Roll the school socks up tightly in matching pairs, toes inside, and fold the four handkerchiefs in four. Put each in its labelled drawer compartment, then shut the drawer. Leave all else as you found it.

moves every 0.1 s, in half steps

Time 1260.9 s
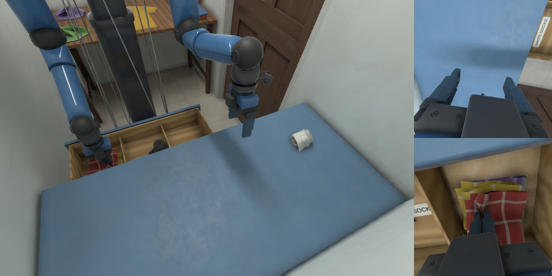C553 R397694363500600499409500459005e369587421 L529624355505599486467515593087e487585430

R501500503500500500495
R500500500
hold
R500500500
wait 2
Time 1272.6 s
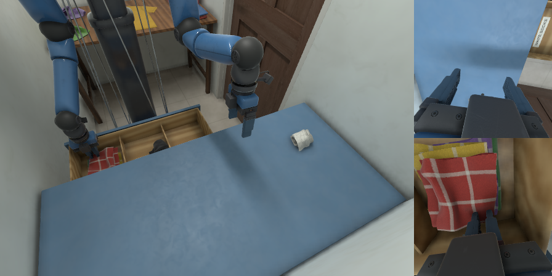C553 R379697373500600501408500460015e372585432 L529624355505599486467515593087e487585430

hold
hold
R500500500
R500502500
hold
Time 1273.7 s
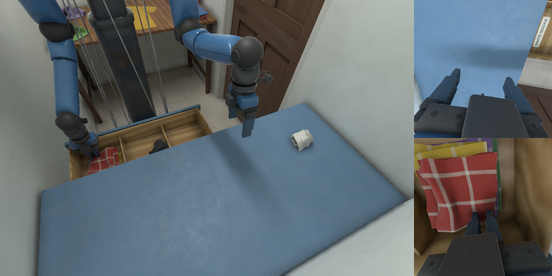C553 R379698372500600501408500460015e372586431 L529624355505599486467515593087e487585430

hold
hold
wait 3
R500502500
R500504500
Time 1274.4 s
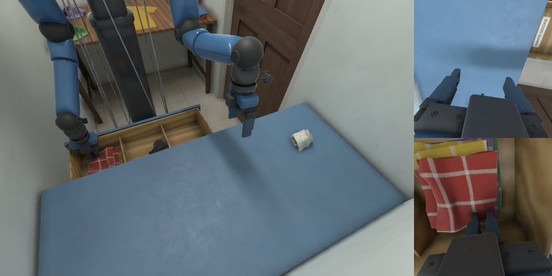C553 R378698373500600501408500460015e372586431 L529624355505599486467515593087e487585430

hold
R500502500
hold
R500502500
R500502500
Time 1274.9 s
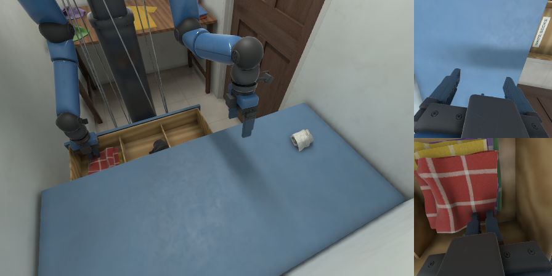C553 R379699373500600501408500460015e373586431 L529624355505599486467515593087e487585430

R500502500
R500502500
R500504500
hold
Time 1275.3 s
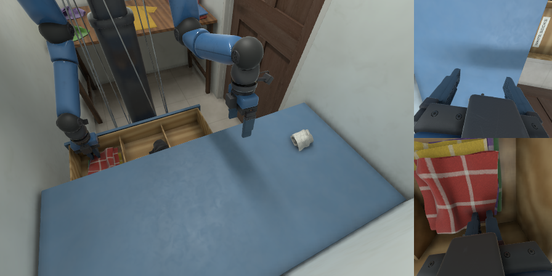C553 R379700373500600501408500460015e373586430 L529624355505599486467515593087e487585430

hold
hold
R500502500
hold
hold
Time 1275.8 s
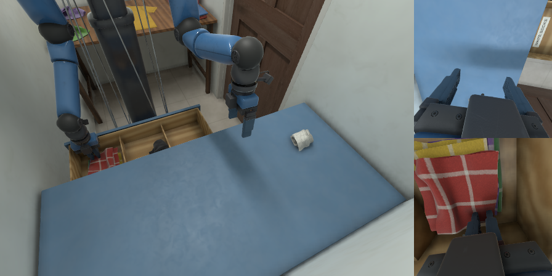C553 R379700373500600501408500460015e373586430 L529624355505599486467515593087e487585430

R500492500
R500482500
R500474500
R500466500498500499500
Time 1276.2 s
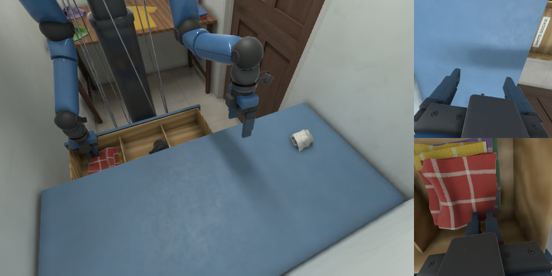C553 R379696373500600501408500460015e372585432 L529624355505599486467515593087e487585430

R501462498
R501460498
R505458494
R508458493
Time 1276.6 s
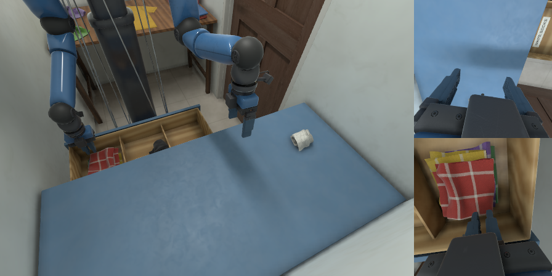C553 R379686372500600500409500460015e371584438 L529624355505599486467515593087e487585430

R511460490
R517462488
R520464485
R523466482500500500506
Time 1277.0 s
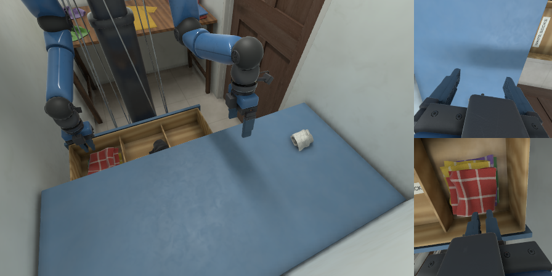C553 R383678369500600500408500460015e369583439 L529624355505599486467515593087e487585430

R524470480
R524472480500500500510
R527474479
R528476477500500500509
